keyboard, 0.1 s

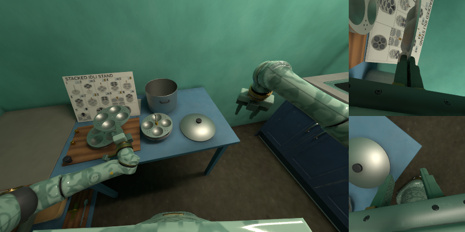R 318 381 367, 10 98 14, 88 -2 -48, 50. L -286 471 362, -48 0 88, -1 -100 0, 3. Base. Head -2 47. Camera 623, 0 73 68, 100 0 0

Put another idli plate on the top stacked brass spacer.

L> d14 r7 e4 x2
